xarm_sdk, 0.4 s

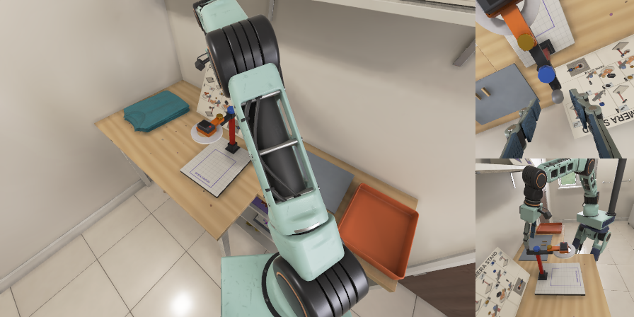R 681 104 340, 18 -24 -95, 79 61 0, 57. Base. Camera -4 130 752, 63 -4 -78, -6 -100 0
arm.set_servo_cartesian([680.8, 103.7, 339.8, -179.8, 17.6, 127.6])
arm.set_gripper_position(349)
base.move(0.0, 0.0, 0.0)

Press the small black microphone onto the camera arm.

arm.set_servo_cartesian([667.9, 116.7, 354.2, -179.6, 17.6, 127.5])
arm.set_gripper_position(370)
base.move(-0.1, 0.2, 0.0)
